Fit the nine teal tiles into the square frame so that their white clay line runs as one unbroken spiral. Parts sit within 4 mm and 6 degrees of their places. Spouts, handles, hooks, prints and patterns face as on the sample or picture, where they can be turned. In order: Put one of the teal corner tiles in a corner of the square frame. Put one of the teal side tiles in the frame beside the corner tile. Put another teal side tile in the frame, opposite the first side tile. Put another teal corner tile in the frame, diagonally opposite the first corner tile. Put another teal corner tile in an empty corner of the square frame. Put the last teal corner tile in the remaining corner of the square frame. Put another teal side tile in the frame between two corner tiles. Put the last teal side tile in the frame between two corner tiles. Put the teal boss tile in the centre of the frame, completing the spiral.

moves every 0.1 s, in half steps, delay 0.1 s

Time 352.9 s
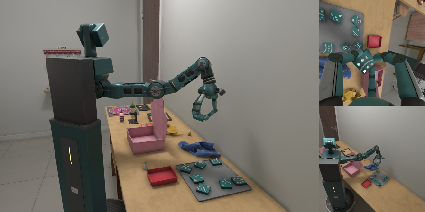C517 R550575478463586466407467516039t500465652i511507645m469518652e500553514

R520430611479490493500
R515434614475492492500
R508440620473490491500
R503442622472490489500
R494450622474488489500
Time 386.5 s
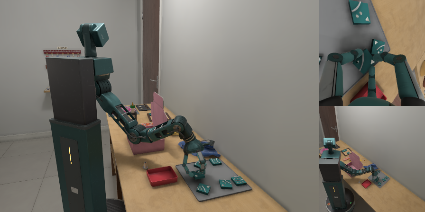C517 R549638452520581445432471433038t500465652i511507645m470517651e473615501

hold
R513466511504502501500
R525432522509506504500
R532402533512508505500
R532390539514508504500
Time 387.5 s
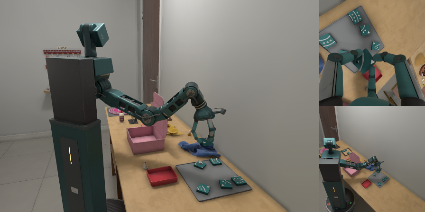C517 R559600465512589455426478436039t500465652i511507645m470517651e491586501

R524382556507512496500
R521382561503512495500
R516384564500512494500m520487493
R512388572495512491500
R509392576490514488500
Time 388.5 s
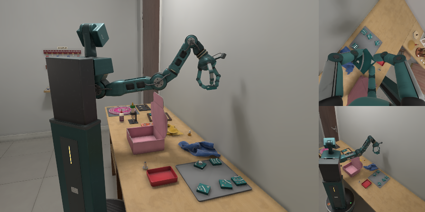C517 R566542503516582445410489457039t500465652i511507645m470517652e501546529

R471438614478508479500m520487492
R466450617481504484500m520487492
R463458620482500488500m520487492
R461468621483496492500m520487492
R462480625485492498500m520487492
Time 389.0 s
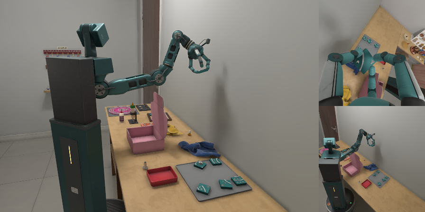C517 R558526533526567430407498463039t500465652i511507645m470517652e498546558

R463494627484488502500m520487492
R464506626485484506500m520487492
R466522624486478510500m520487492
R467534621486476510500m520487492
R472550618486472510500m520487492
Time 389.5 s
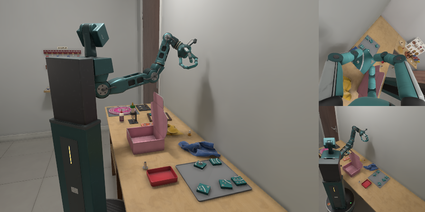C517 R549525566534558426413490452039t500465652i511507645m470517652e487547582

R475562613488470510500m520487492
R476574606489468511500m520487492
R476580600489466513500m520487492
R477586596490464515500m520487492
R478590591492464517500m520487492
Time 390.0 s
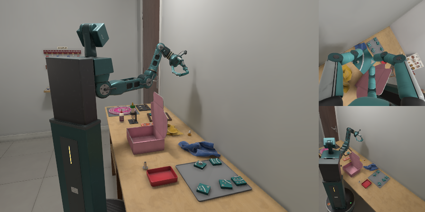C517 R542542596549553431431476432039t500465652i511507645m470517652e476561596

R478594587491464519500m520486492
R478596585491464521500m520486492
R477600581491462521500m520486492
R476600579493462519500m520486492
R477602575493462519500m520486492
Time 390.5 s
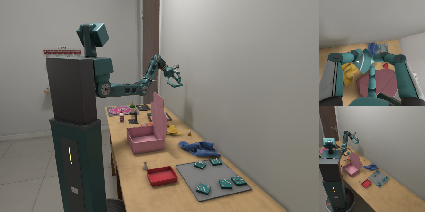C517 R537568620561557445462459417039t500465652i511507645m470517652e468575601

R477604573493462519500m520486492
R476606569495460518500m520486492
R475608567497460518500m520486492
R475608565499458517500m520486492
R476608565500458516500m520486492
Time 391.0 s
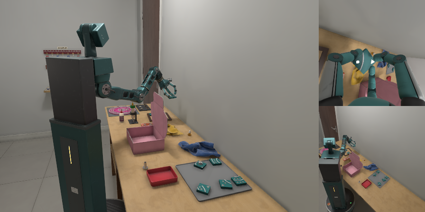C517 R530596639567565464501451413039t500465652i511507645m470517652e462588600

R478610562503458518500m520486492
R481610557505458519500m520486492
R481602551510460520500m520486492
R483590544514466519500m520486492
R484572533513474515500m519486492
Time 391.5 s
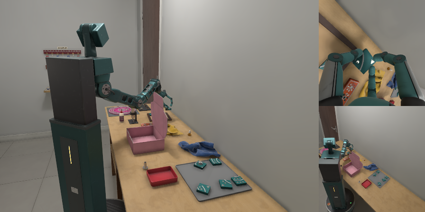C517 R524625656564576491540457420039t500465652i511507645m470517652e460598597

R488554524510480512500m519486492
R493534512506488507500m519486492
R499518504m519486492
R500506500m519486492
Rm519486492
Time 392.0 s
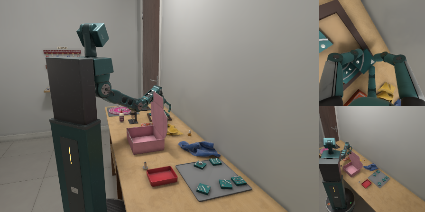C517 R521638662558581506556466424039t500465652i511507645m470517652e460602594

Rm519486492
Rm519486492
Rm519486492
Rm519486492
R500500500m519486492
R500508500m519486492
R501518502501502502500m519486492
R499520502m519486492
R498514501m519486492
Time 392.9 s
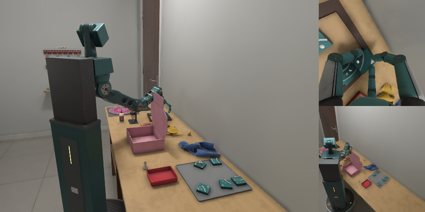C517 R521640662557582506555467424039t500465652i511507645m470517652e460602594

R495508497m519486492
R494506493m519486492
R495506495m519486492
R498508499m519486492
Rm519486492
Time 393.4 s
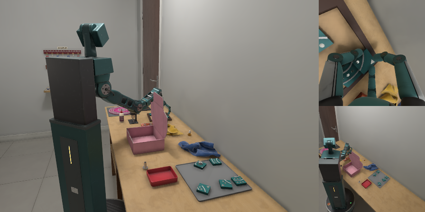C517 R520643662557582506555467424039t500465652i511507645m470517652e460604593

R500504500m519486492
Rm519486492
Rm519486492
Rt500513496m515489495
Rt500505499m505496499
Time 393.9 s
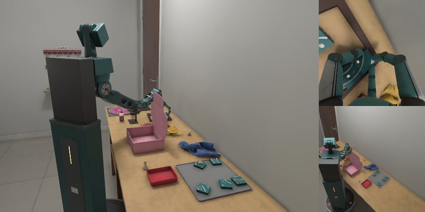C517 R520644662557582506555467423039t500465652i511507645m470517652e459604593

Rt500499500m499500500
Rt500499500i501501500
Rt500498499i502501500m499501499
Rt500498500i503502501m499501500
Rt500496500i508504502m497502500
Rt500496500i516509505m497502500
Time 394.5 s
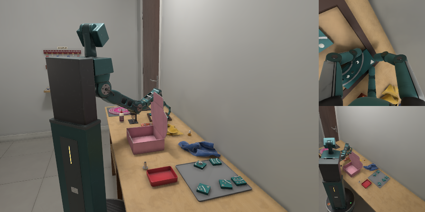C517 R520644662557582506555467423044t500462652i513507646m467519652e459604593

Rt500498500i517510505m498501500
Rt500501500i514508504m501500500
Ri508505502
R501500496
R500498494i503501501
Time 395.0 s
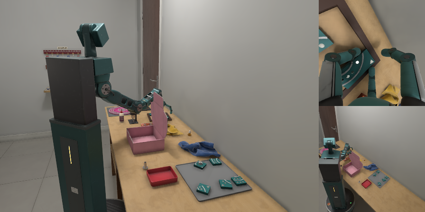C517 R520644662557582506555467423061t500460652i531518651m466520653e459604593

R501492496
R499480498
R500452500498500501500
R499422502498502501500t500498500i502501500m498501500
R499392502499504502500
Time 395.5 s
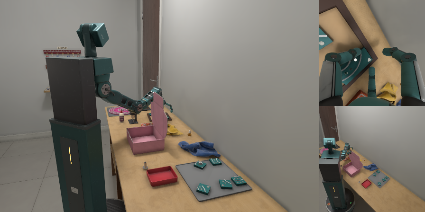C517 R521639661557582506555467424062t500460652i534519652m466519653e460603593

R496376501499506504500
R496364499503506510500
R493362498510504514500
R495362495517502516500
R492364494521498517500
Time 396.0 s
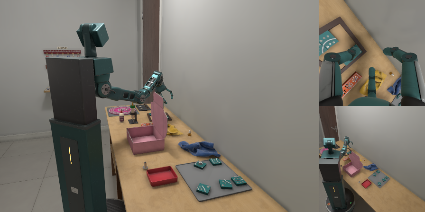C517 R519606661552585506554472421066t500458652i535520652m465520653e465587599

R492366492528496517500
R487366491532494518500
R483366492532494518500
R477366492530492517500
R471370492527492513500
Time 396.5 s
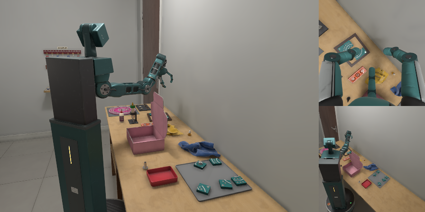C517 R516571660537588530559502420066t500458652i535520652m465520653e475569596

R464372491525490510500
R456372491522488506500
R450376491520488505500
R440382492520488505500
R429390491521486507500
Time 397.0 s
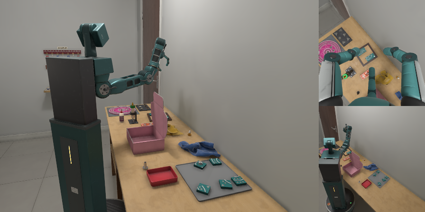C517 R505536658526582551566524428066t500458652i535520652m465520652e478550593

R417408492517482508500
R412430491510482507500
R419454493507482509500
R436474495504486507500
R466490499501492504500
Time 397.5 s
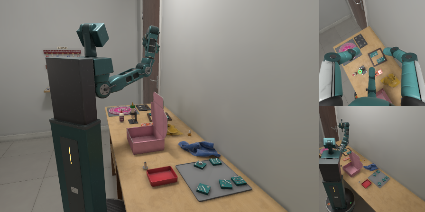C517 R484514656513576564573537443066t500458652i535520652m465520652e475539593

R490498501
R500500500
hold
B499500499
B493500489
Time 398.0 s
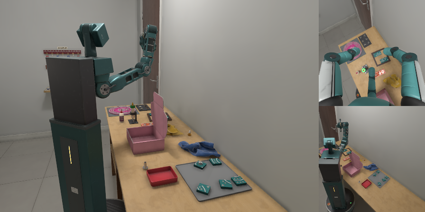C517 R479513656509575565575538445066t500458652i535520652m465520653e474539594

B483500470
R500498494 B473501449
B469502437
R502494487 B472502441
B483502459
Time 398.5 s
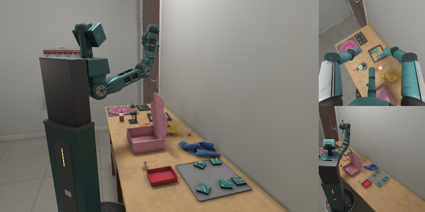C517 R487513641515576564570538439066t500458652i535520652m465520653e476539579

B494501477
R501508517 B500501487
R500506515 B501501485
R500500500 B501501475
B500501464
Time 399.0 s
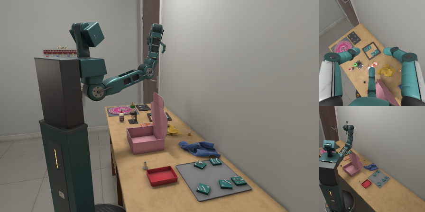C517 R498513629521576562563538433066t500458652i535520652m465520652e481539569

B500501455
R502500499 B501501446
B501501439
R503502501 B501501433
B501501429
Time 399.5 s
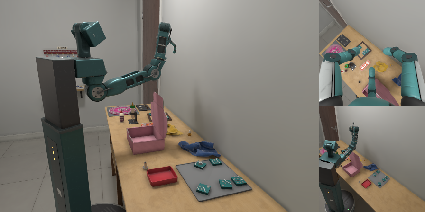C517 R519513610531575558551538423066t500458652i535520652m465520652e492539554

B501501423
B501501420
B501501417
R500500500 B502501416
B502501416
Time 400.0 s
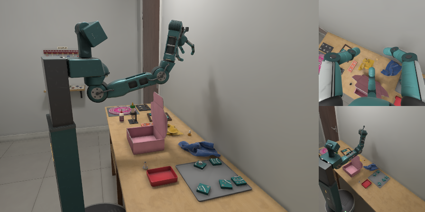C517 R545513574546575547527538412066t500458652i535520652m465520652e503539528

B502501417
B501501419
B501501423
B501501428
B501501433
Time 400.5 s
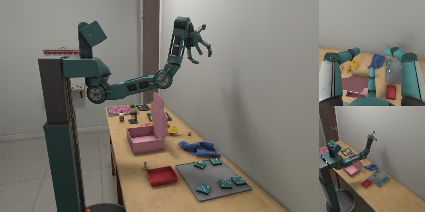C517 R560513529558575531499538408066t500458652i535520652m465520652e506539497

B501501440
R499500502 B502501447
B502501455
R501500504 B501501463
B500501472
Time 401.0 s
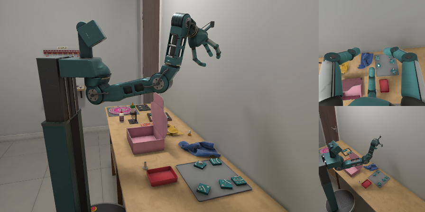C517 R562513495563575518480538410066t500458652i535520652m465520652e503539476

B500501482
R498498504
hold
hold
hold
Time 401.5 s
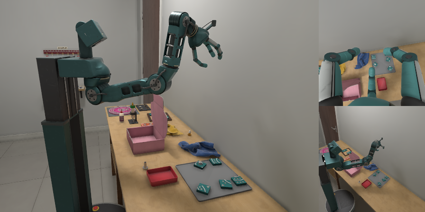C517 R561513486564575514475538411066t500458652i535520652m465520652e502539470

hold
hold
R513510469494502496500 B500500500
R527524438489504493500
R537548415487502493500
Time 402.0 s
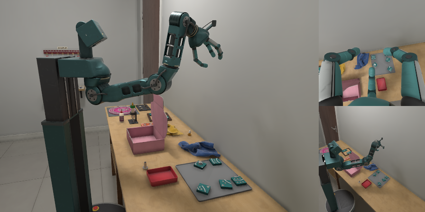C517 R562513485565575513475537411066t500458652i535520652m465520652e501539470

R540570407484500495500
R538590413482498496500
R534602427482496496500
R531614440484492499500
R527620448484492501500
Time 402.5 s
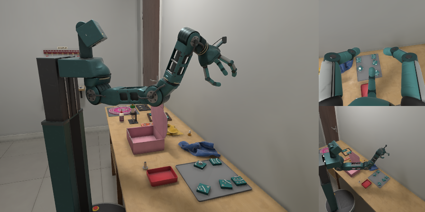C517 R572533462568573503477525406066t500458652i535520652m465520652e499552461

R522624454484490501500
R519624462486490499500
R517628467486490499500
R517628471484488501500
R514630477482486502500
